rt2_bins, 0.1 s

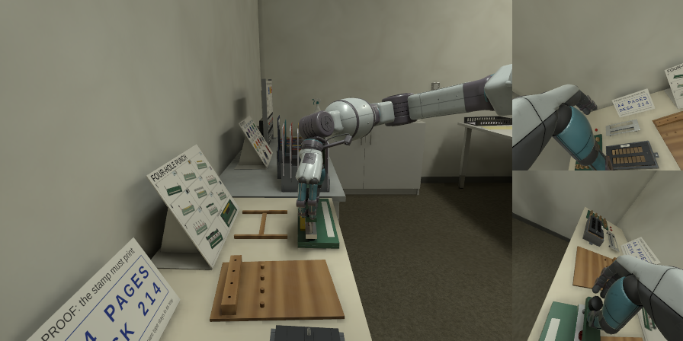R 654 -317 121, 2 0 -100, 49 87 1, 37, tips 22 29 153, 34 87 154, 9 87 154. L 725 149 589, 0 0 -100, -99 -12 0, 119, tips 22 14 152, 30 -130 154, 6 -130 154. Camera 868 541 479, -7 -96 -26, -100 8 -4

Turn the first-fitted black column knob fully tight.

0 128 128 128 127 128 163 176 128 128 128 128 128 128 128 128 128 128 128 128 128 128 128 0 128 128 128 128 128 128 128 128 128
